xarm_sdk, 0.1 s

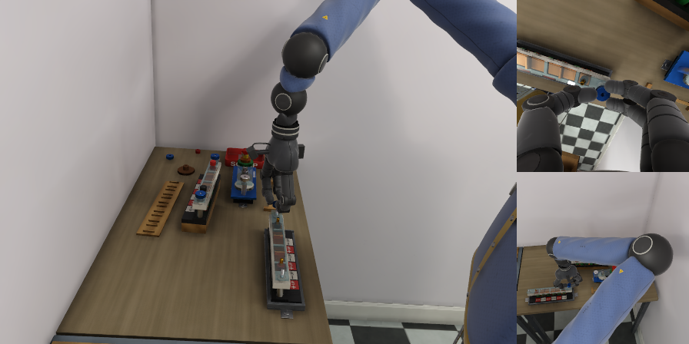R 605 -72 99, 0 0 -100, 70 -72 0, 12, tips 0 -20 159, 15 12 161, -15 16 160. Base. Camera 265 726 611, 40 -80 -45, -87 -48 8
arm.set_servo_cartesian([605.5, -72.0, 98.6, -180.0, 0.1, 44.1])
arm.set_gripper_position(65)
arm.move_thumb(0.0, -20.3, 158.9)
arm.move_index(15.2, 11.6, 160.5)
arm.move_middle(-15.2, 15.9, 160.0)
base.move(0.0, 0.0, 0.0)

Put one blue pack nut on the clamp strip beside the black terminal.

arm.set_servo_cartesian([605.5, -71.2, 93.3, -180.0, 0.1, 44.1])
arm.set_gripper_position(0)
arm.move_thumb(0.0, -14.8, 156.7)
arm.move_index(15.2, 6.6, 157.6)
arm.move_middle(-15.2, 9.1, 156.6)
